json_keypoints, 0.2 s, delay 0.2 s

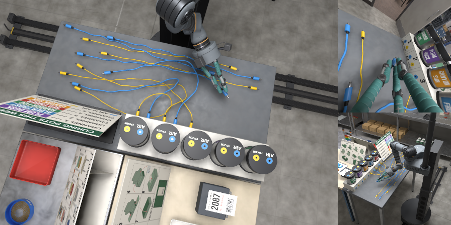R 426 244 93, 60 62 -51, 35 36 86, 17. Base. Camera 773 46 1058, -20 -1 -98, -19 98 3
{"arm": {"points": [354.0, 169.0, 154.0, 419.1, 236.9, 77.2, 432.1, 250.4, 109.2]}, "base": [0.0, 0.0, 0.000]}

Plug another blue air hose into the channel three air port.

{"arm": {"points": [364.7, 178.3, 161.7, 451.9, 224.1, 92.4, 460.8, 229.0, 109.9]}}
